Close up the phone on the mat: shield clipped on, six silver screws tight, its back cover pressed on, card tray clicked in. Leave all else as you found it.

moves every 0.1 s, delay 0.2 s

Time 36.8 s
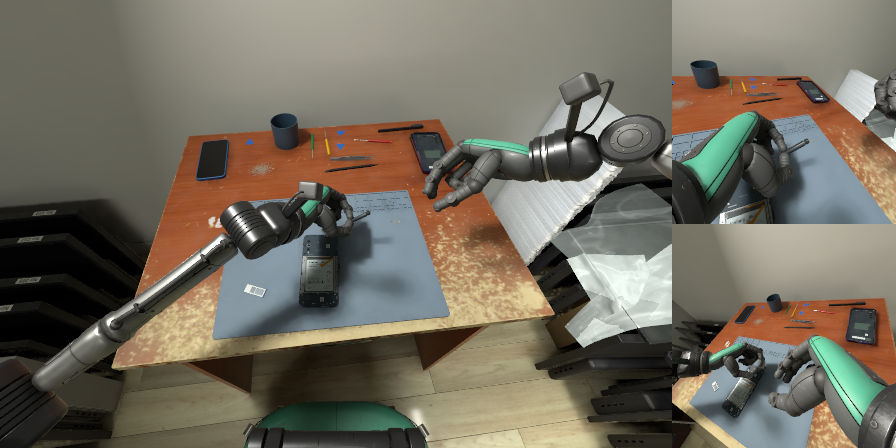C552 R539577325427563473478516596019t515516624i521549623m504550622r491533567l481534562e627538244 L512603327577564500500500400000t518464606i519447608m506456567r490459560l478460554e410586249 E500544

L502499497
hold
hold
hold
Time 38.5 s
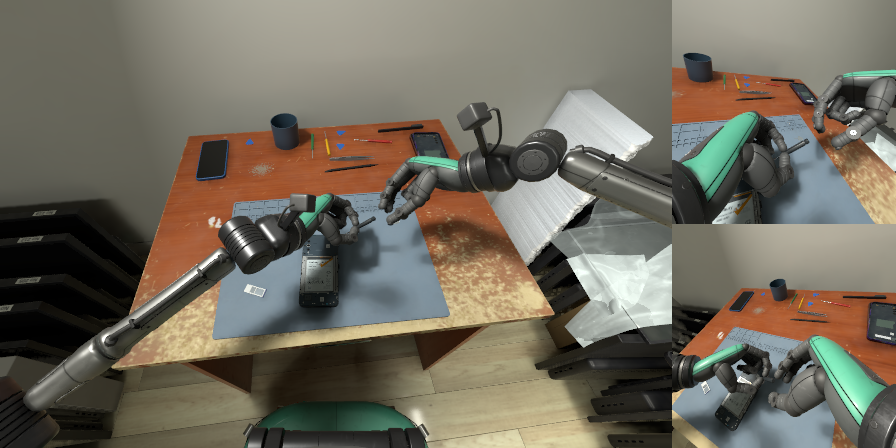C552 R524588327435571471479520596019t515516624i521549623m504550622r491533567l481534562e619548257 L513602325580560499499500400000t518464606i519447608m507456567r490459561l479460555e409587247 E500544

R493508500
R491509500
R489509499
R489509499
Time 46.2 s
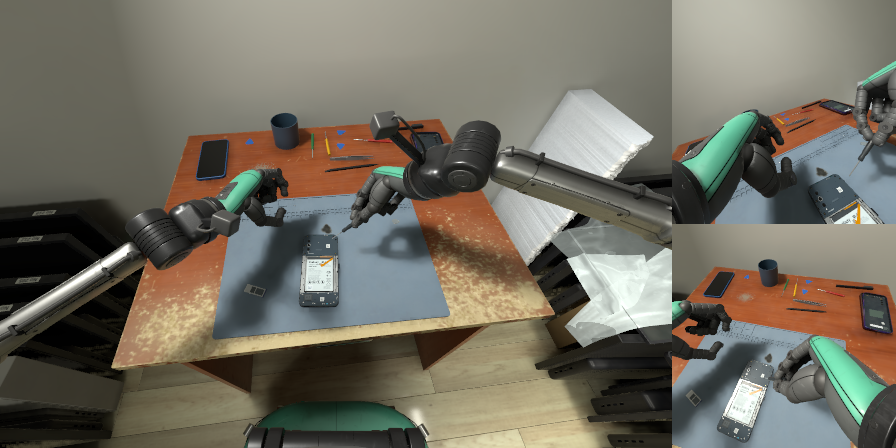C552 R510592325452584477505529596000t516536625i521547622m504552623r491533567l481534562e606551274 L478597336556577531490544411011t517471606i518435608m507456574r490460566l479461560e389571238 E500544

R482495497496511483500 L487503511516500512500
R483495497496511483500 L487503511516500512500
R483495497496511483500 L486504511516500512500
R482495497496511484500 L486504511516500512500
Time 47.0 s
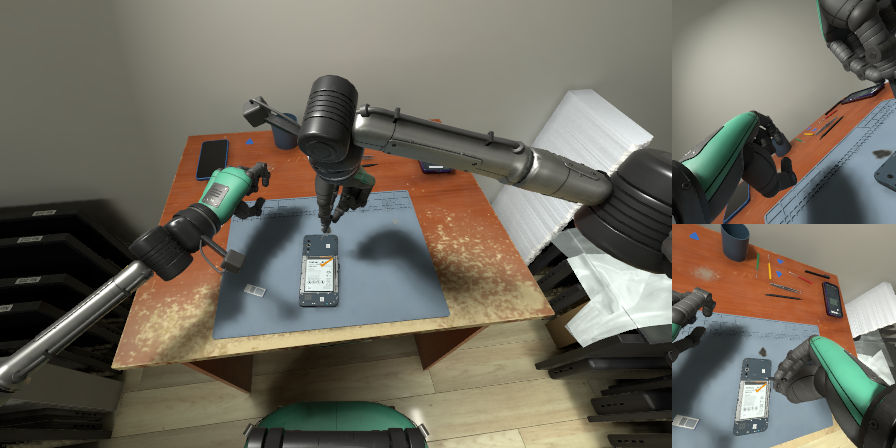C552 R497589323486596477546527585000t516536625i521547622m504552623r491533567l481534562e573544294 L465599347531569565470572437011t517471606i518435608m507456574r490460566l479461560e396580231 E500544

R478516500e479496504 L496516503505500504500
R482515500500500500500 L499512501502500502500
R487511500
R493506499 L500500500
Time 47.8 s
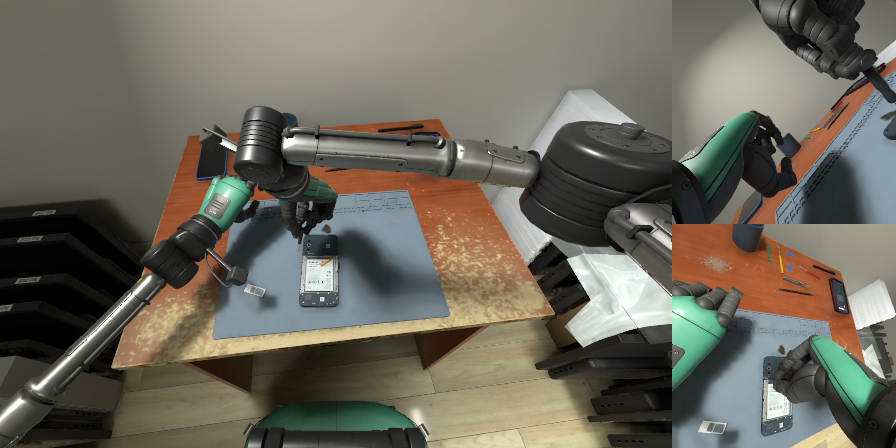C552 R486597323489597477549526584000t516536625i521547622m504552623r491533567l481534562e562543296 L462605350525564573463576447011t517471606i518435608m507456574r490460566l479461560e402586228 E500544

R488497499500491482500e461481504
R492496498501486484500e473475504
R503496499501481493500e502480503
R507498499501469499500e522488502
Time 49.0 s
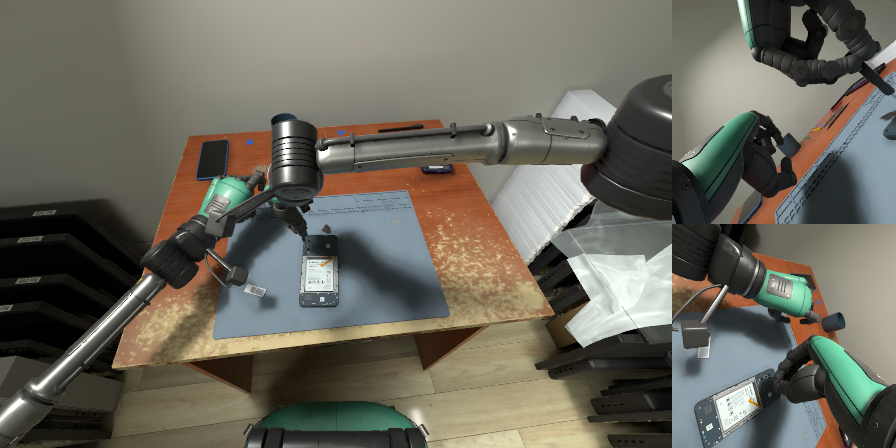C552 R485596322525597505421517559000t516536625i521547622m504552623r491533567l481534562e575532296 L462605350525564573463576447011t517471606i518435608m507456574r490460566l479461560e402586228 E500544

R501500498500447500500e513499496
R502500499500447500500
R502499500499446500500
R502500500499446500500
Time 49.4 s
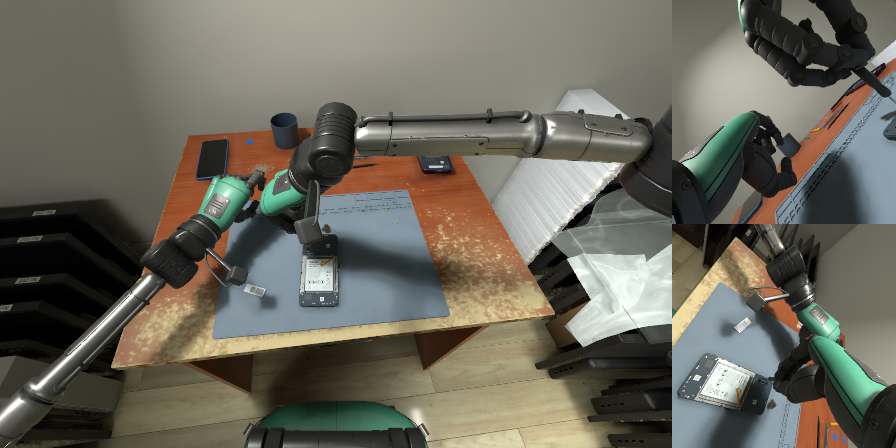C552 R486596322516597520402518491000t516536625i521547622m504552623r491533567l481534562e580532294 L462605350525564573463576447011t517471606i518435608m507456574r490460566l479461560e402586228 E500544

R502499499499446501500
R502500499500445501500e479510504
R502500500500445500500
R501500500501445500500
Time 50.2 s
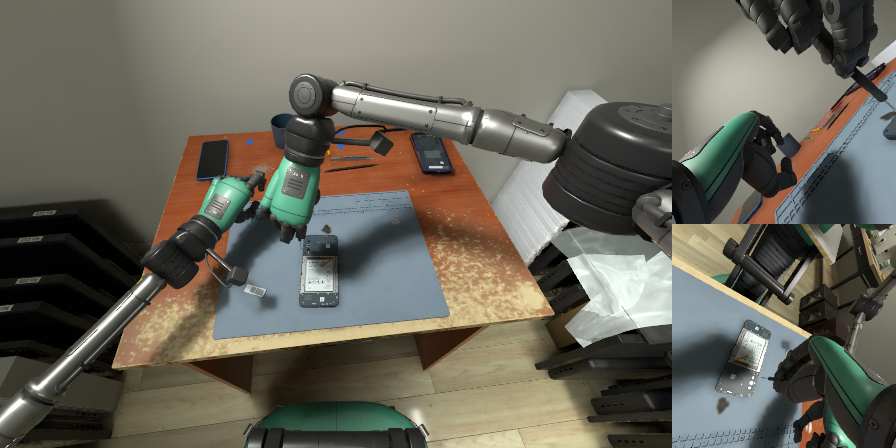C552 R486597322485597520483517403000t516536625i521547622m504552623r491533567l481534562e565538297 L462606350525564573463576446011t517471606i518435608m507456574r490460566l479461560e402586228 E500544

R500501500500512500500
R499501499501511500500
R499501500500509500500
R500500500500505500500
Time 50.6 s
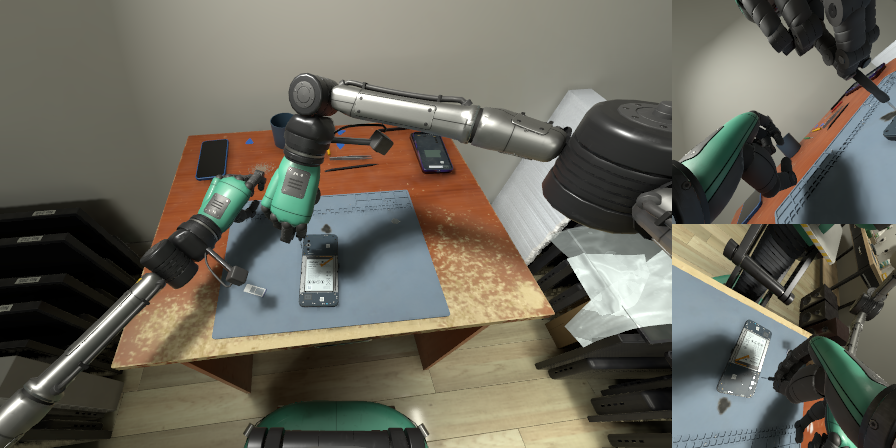C552 R486597322488597522469518407000t516536625i521547622m504552623r491533567l481534562e567538297 L462605350525564573463576447011t517471606i518435608m507456574r490460566l479461560e402586228 E500544

hold
hold
hold
R503500498500493500500
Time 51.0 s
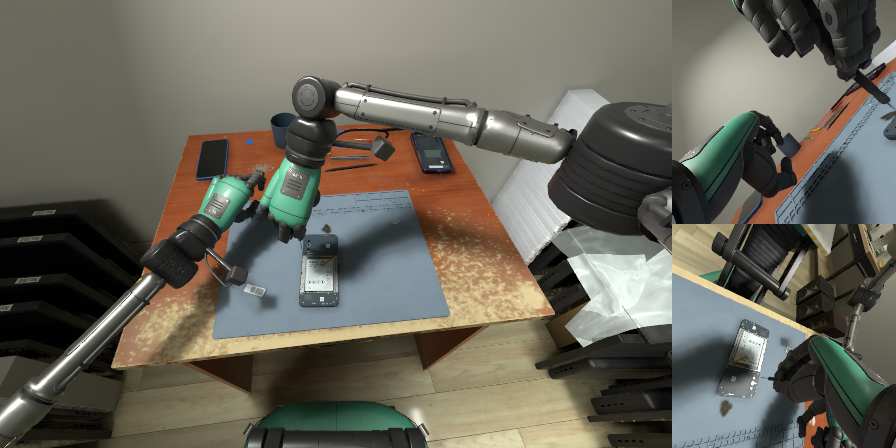C552 R486597322489597522466517407000t516536625i521547622m504552623r491533567l481534562e568539297 L462605350525564573463576447011t517471606i518435608m507456574r490460566l479461560e402586228 E500544

R505500496500487500500
R505500496500484500500
R504500497501486500500
R502501498500493500500
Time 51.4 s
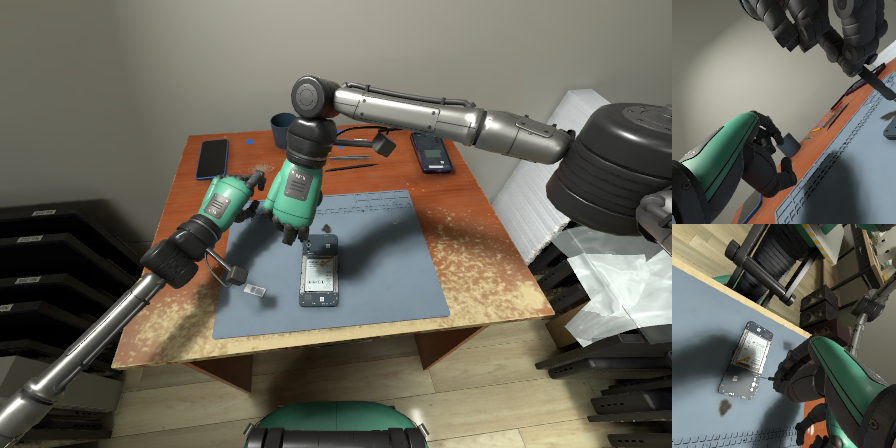C552 R487597321486597520480517404000t516536625i521547622m504552623r491533567l481534562e567539297 L462605350525564573463576447011t517471606i518435608m507456574r490460566l479461560e402586228 E500544

R501501499500502500500
R500501499500509500500
R500500500500512500500e507497499
R499500499500512500500
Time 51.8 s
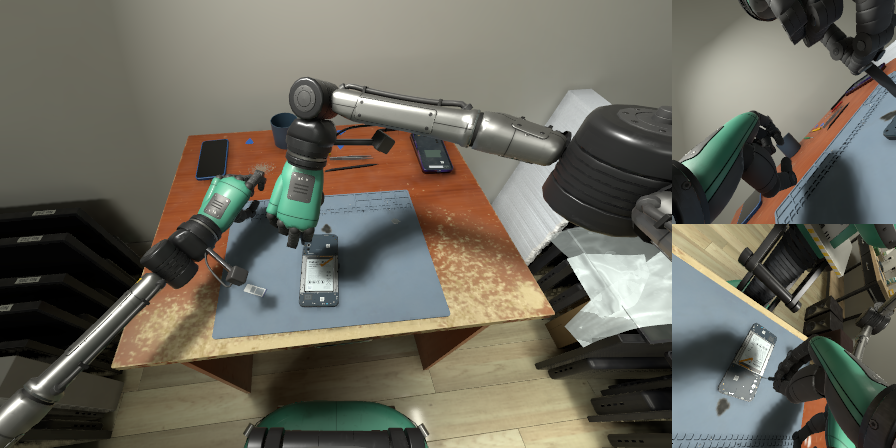C552 R488597321486597521479518404000t516536625i521547622m504552623r491533567l481534562e568539297 L462605350525564573463576447011t517471606i518435608m507456574r490460566l479461560e402586228 E500544

R499500499500511500500
R500501499500508500500
hold
hold
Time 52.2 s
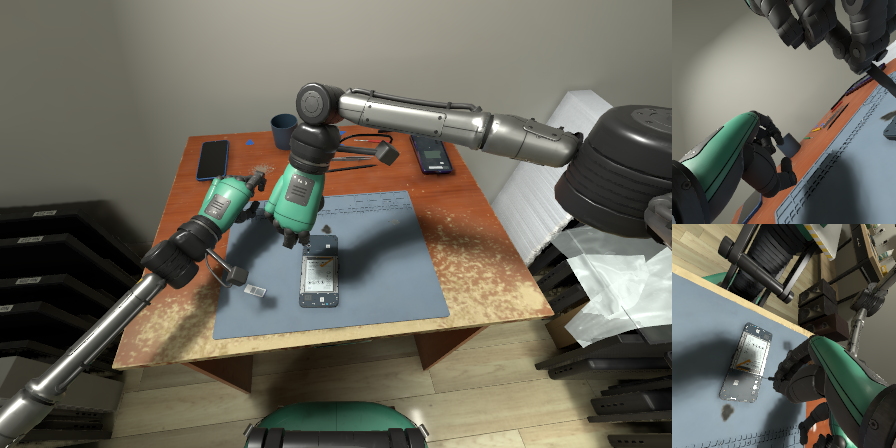C552 R487598321489597522467518407000t516536625i521547622m504552623r491533567l481534562e570539296 L462606350525564573463576447011t517471606i518435608m507456574r490460566l479461560e402586228 E500544

hold
R499499499500502500500
R498499499500506500500
R498499500500510500500
R499499500500513500500
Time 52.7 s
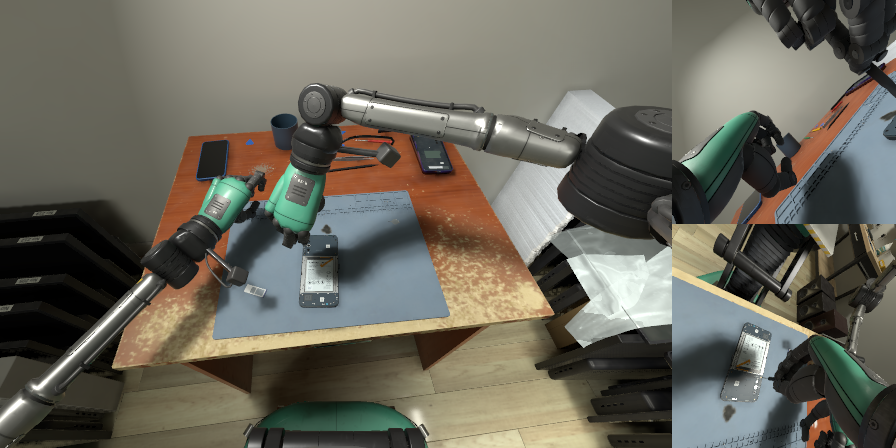C552 R487598321489597523464517408000t516536625i521547622m504552623r491533567l481534562e571539296 L462605350525564573463576447011t517471606i518435608m507456574r490460566l479461560e402586228 E500544

R499499500500515500500
R499500499500515500500
R499500499500515500500
R499500499500515500500e509496499
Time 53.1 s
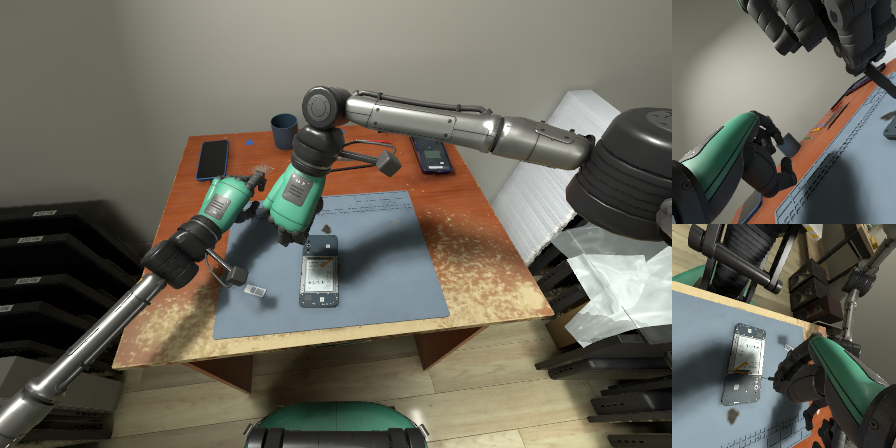C552 R487598321494597524448518416000t516536625i521547622m504552623r491533567l481534562e574539295 L462605350525564573463576447011t517471606i518435608m507456574r490460566l479461560e402586228 E500544

R499499500500515501500
R499500500500514501500
R499499500500512500500
R499500499500509500500
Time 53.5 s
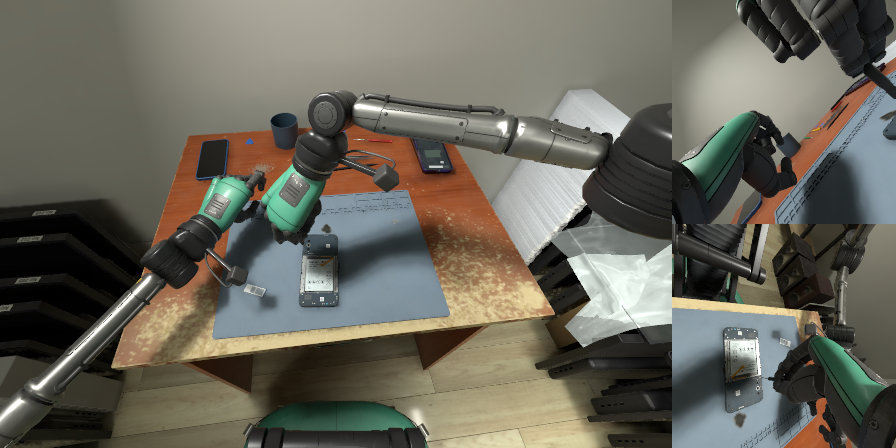C552 R487598320498597525432517429000t516536625i521547622m504552623r491533567l481534562e577538295 L462605350525564573463576446011t517471606i518435608m507456574r490460566l479461560e402586228 E500544

hold
hold
hold
R501500500500503500500
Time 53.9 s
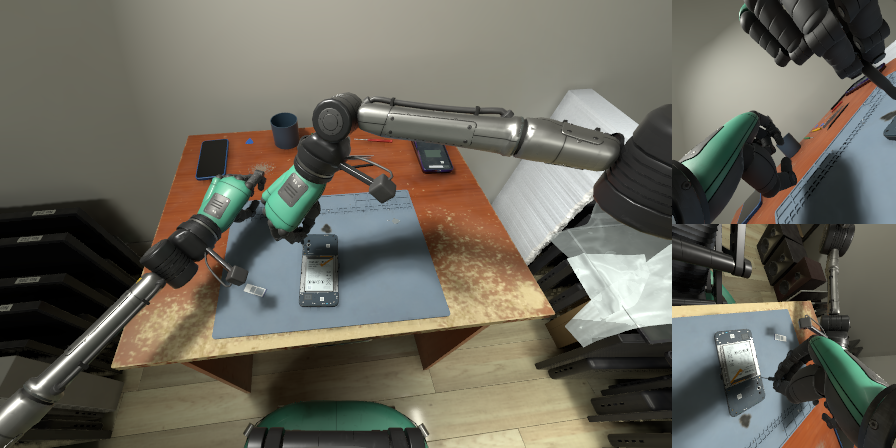C552 R486597320501597525425517437000t516536625i521547622m504552623r491533567l481534562e578538294 L462605350525564573463576447011t517471606i518435608m507456574r490460566l479461560e402586228 E500544

R501500499500506500500
R501500499500510500500
R500499500500513500500
R499499500500515500500
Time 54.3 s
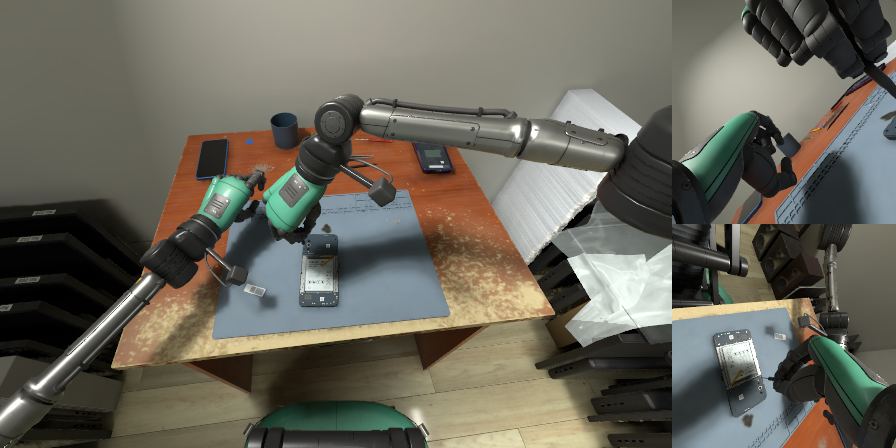C553 R487598320503597525420517443000t516536625i521547622m504552623r491533567l481534562e579537294 L462605350525564573463576447011t517471606i518435608m507456574r490460566l479461560e402586228 E500544

R498499500500515500500e502493500
R499500500500515500500
R499499501500515500500
R499500500500515500500
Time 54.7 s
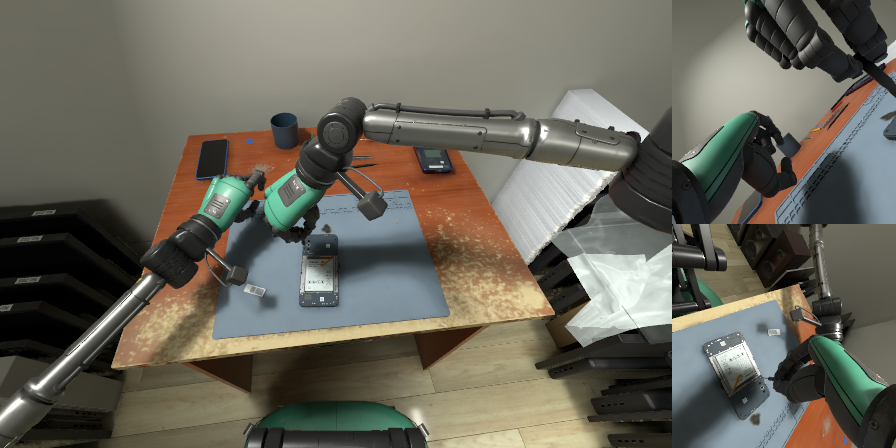C552 R486597320508597524410517461000t516536625i521547622m504552623r491533567l481534562e581535294 L462605350525564573463576447011t517471606i518435608m507456574r490460566l479461560e402586228 E500544

R499499500500514500500
R499500500500512500500
R499500500500509500500
hold
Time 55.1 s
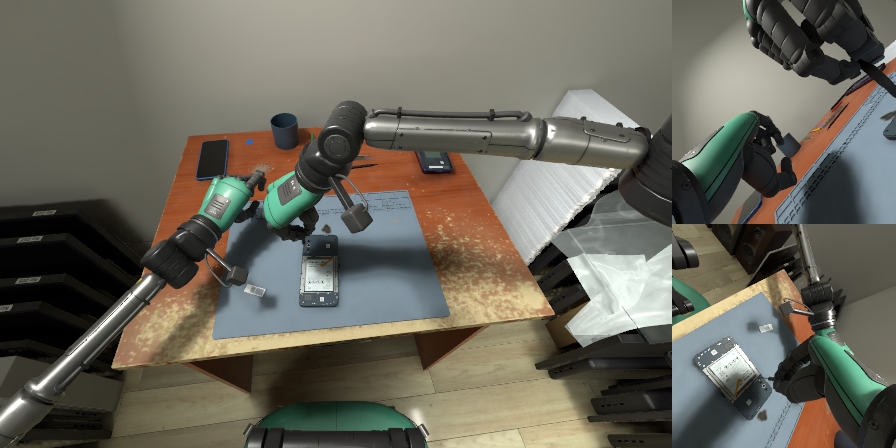C552 R486598320513597521403517480000t516536625i521547622m504552623r491533567l481534562e581534294 L462605350525564573463576447011t517471606i518435608m507456574r490460566l479461560e402586228 E500544

hold
hold
R500500499500503500500
R499500499500507500500
R499499499500511500500
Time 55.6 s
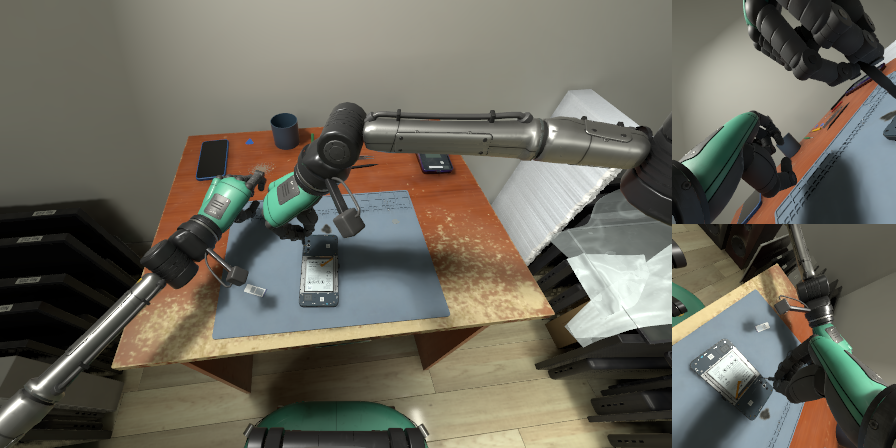C552 R486598320514597521403517484000t516536625i521547622m504552623r491533567l481534562e582534294 L462605350525564573463576447011t517471606i518435608m507456574r490460566l479461560e402586228 E500544

R498499500500513500500
R499499500500514500500e498494501
R499500500500515500500
R499499501500515500500
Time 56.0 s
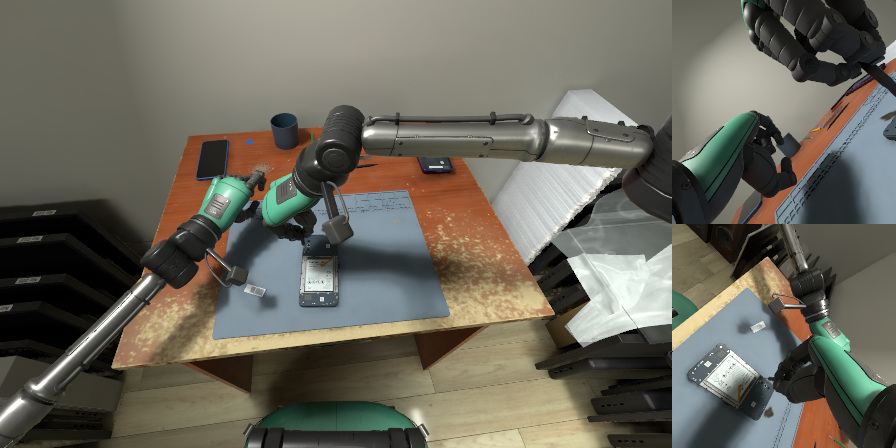C552 R486598320517597519402517498000t516536625i521547622m504552623r491533567l481534562e581533294 L462605350525564573463576447011t517471606i518435608m507456574r490460566l479461560e402586228 E500544

R499500501500515500500
R499499501501515500500
R499500500501514500500
R499500500500512500500
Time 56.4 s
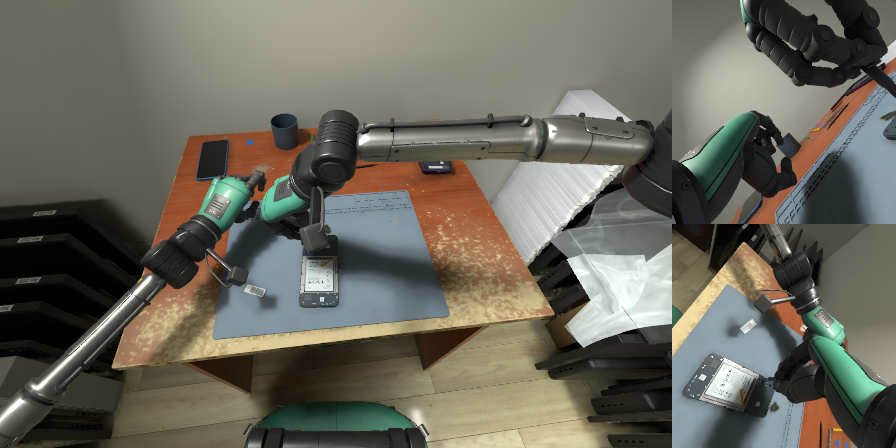C552 R485598320520597515403517519000t516536625i521547622m504552623r491533567l481534562e580532294 L462605350525564573463576447011t517471606i518435608m507456574r490460566l479461560e402586228 E500544

R500500500500509500500
hold
R500499500
R500499500500500500500
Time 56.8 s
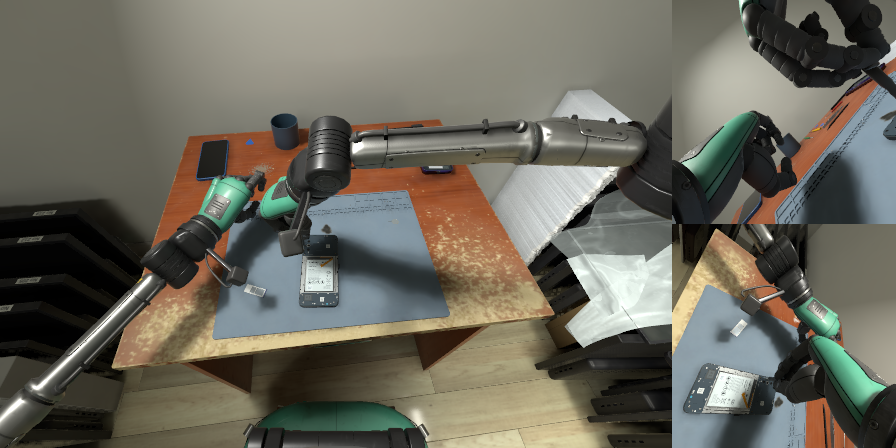C552 R485598320522597512407517534000t516536625i521547622m504552623r491533567l481534562e579532295 L462605350525564573463576447011t517471606i518435608m507456574r490460566l479461560e402586228 E500544

hold
R500500500
R500500500500502500500
R500500501500504500500
R500500501500508500500
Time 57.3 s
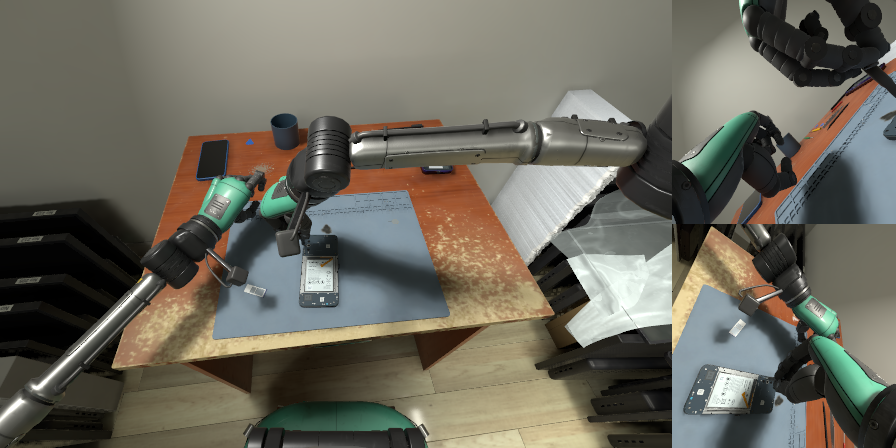C552 R485598321522597512408517535000t516536625i521547622m504552623r491533567l481534562e579532295 L462605350525564573463576447011t517471606i518435608m507456574r490460566l479461560e402586228 E500544

R499500501500512500500
R499500500500514500500e494498502
R499499500500515500500
R500499501500515500500
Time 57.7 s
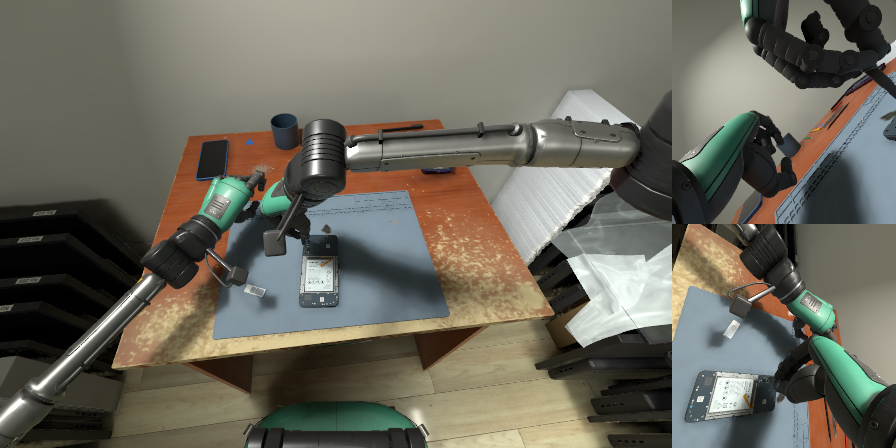C552 R485598321524597508414517548000t516536625i521547622m504552623r491533567l481534562e578533295 L462605350525564573463576447011t517471606i518435608m507456574r490460566l479461560e402586228 E500544

R500500501500515500500
R500500501500515500500
R500500501500515500500
R499499501500513500500
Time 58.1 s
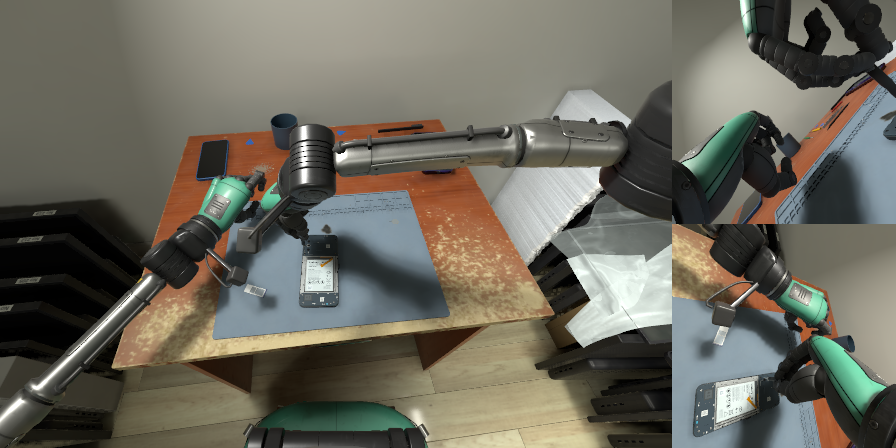C552 R485598321525597503426517565000t516536625i521547622m504552623r491533567l481534562e575533296 L462605350525564573463576447011t517471606i518435608m507456574r490460566l479461560e402586228 E500544

R499499501500510499500
R500500501500506499500
R501500500500503500500
hold
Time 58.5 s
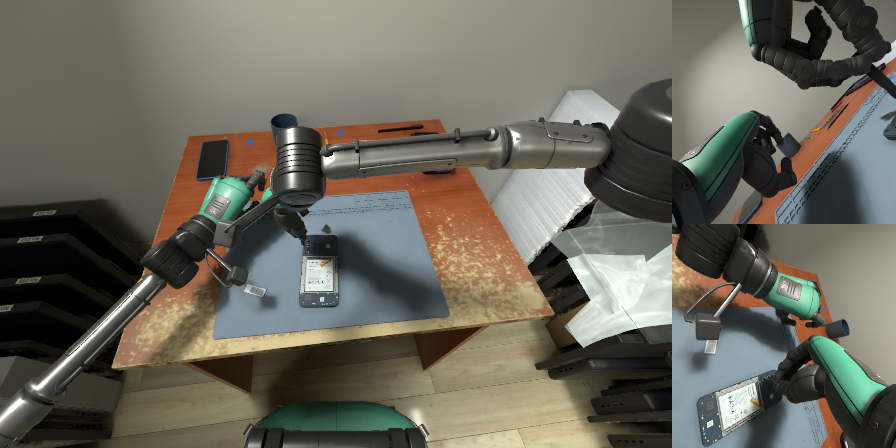C552 R485598321525597499437517575000t516536625i521547622m504552623r491533567l481534562e573533296 L462605350525564573463576447011t517471606i518435608m507456574r490460566l479461560e402586228 E500544

hold
hold
R499500500500503500500
R499500500500506500500
R500500501500510500500e493498502
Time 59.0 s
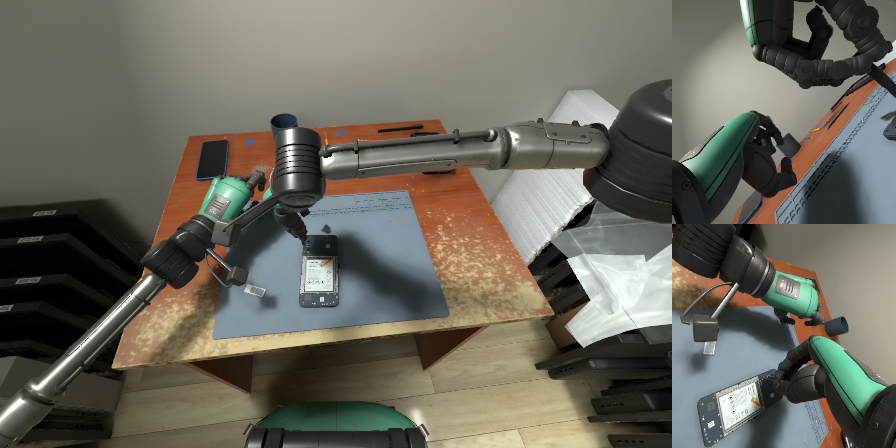C552 R485598321525597499438517576000t516536625i521547622m504552623r491533567l481534562e573534296 L462605350525564573463576447011t517471606i518435608m507456574r490460566l479461560e402586228 E500544

R500499501500513500500
R500499501500515500500
R500499501500515500500
R500500501500515500500
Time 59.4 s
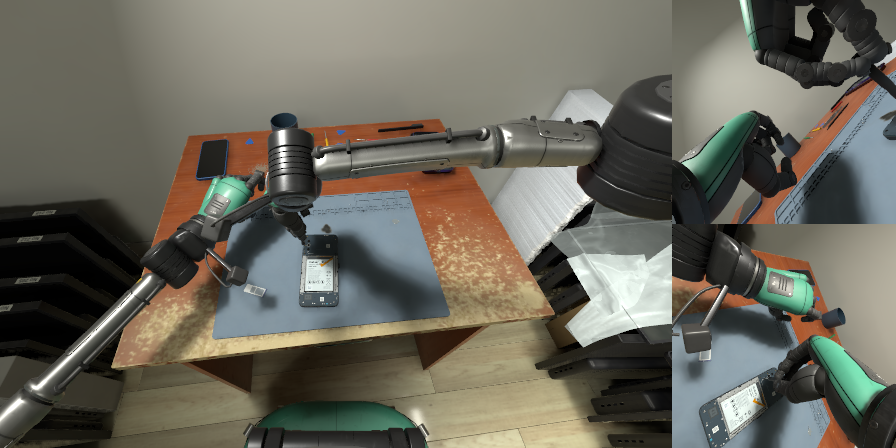C552 R485598321524597495449517584000t516536625i521547622m504552623r491533567l481534562e570533297 L462605350525564573463576446011t517471606i518435608m507456574r490460566l479461560e402586228 E500544

R501500501500515499500
R500500501500515499500
R500500501500514500500
R500500501500512500500
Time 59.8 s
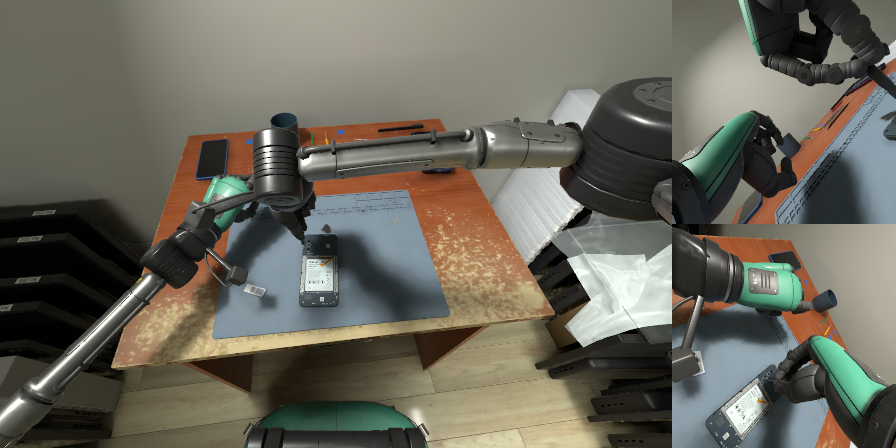C552 R485597322523597490468517593000t516536625i521547622m504552623r491533567l481534562e566534297 L462605350525564573463576447011t517471606i518435608m507456574r490460566l479461560e402586228 E500544

R501499500500509500500
R500499500500505500500
hold
hold
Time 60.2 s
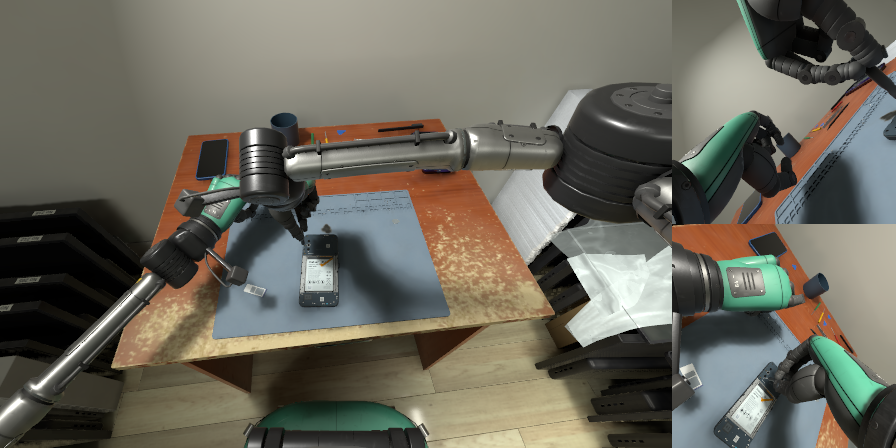C552 R485597322521597487483517597000t516536625i521547622m504552623r491533567l481534562e564535298 L462605350525564573463576447011t517471606i518435608m507456574r490460566l479461560e402586228 E500544

hold
R501500500500503500500
R501500500500506500500e497497500
R501500500500510500500
R501499501500513500500
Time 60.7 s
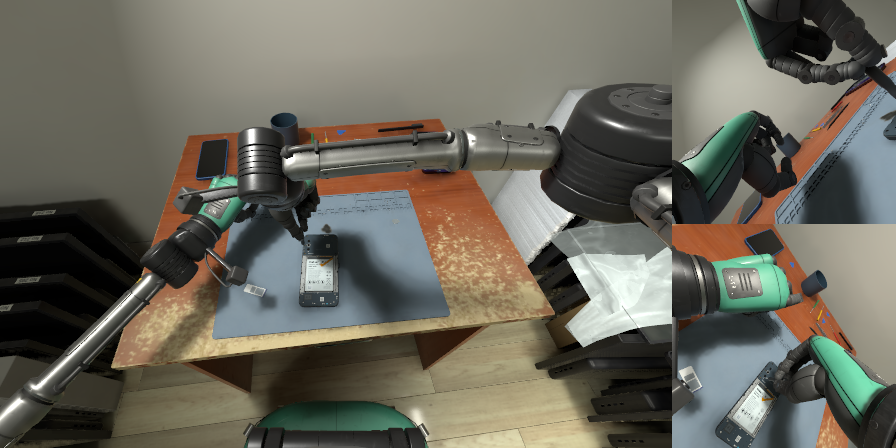C552 R485598322521597486486517597000t516536625i521547622m504552623r491533567l481534562e563535298 L462605350525564573463576447011t517471606i518435608m507456574r490460566l479461560e402586228 E500544

R501500501500515500500
R501499501500515500500
R501500501500515500500
R501500500500515500500
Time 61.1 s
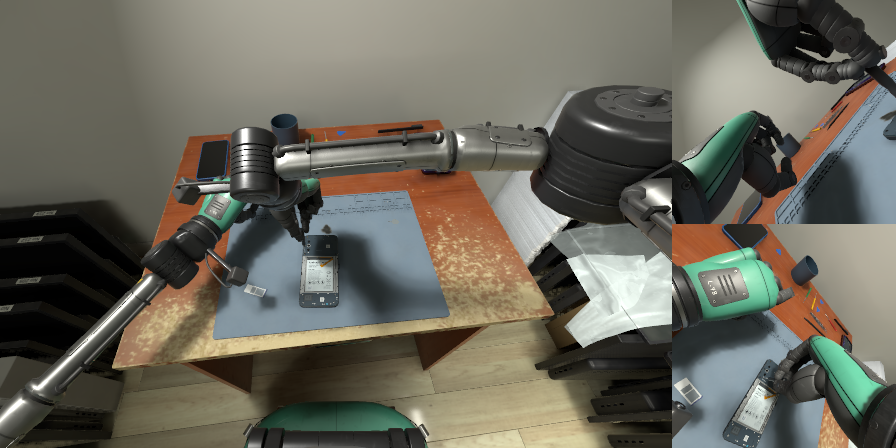C552 R485598323518597483503517598000t516536625i521547622m504552623r491533567l481534562e560536298 L462606350525564573463576447011t517471606i518435608m507456574r490460566l479461560e402586228 E500544

R501500500500515500500
R500499500500514500500
R500499501500512499500
R501500501500509499500
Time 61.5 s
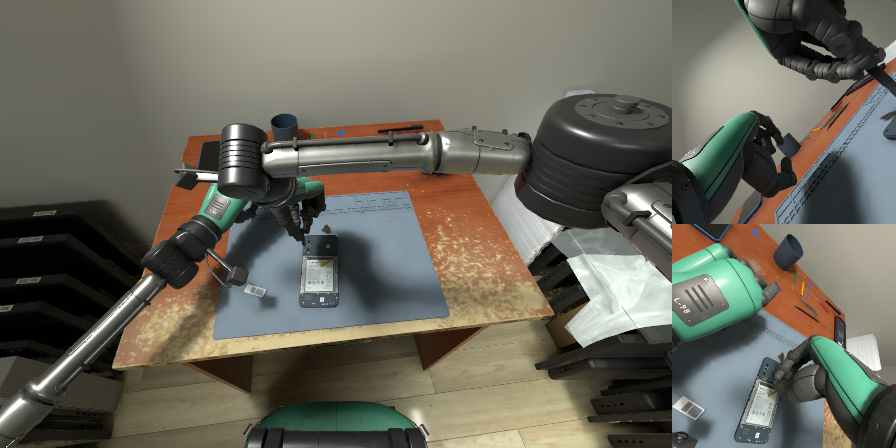C552 R485598323513597479526517595000t516536625i521547622m504552623r491533567l481534562e557538298 L462606350525564573463576447011t517471606i518435608m507456574r490460566l479461560e402586228 E500544

hold
hold
hold
R500499500500503500500
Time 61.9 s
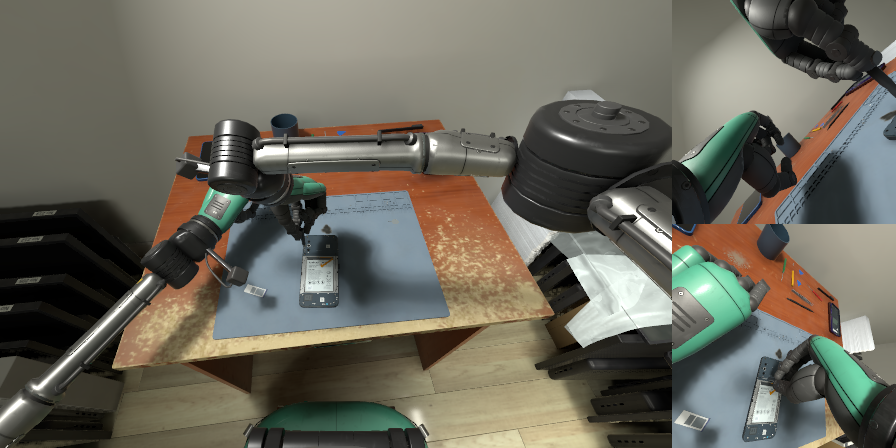C552 R486598323512597478534517593000t516536625i521547622m504552623r491533567l481534562e556538298 L462606350525564573463576447011t517471606i518435608m507456574r490460566l479461560e402586228 E500544

R499499500500506500500e496498501
R500500500500511500500
R501500500500513500500
R501499500500515500500e493498499
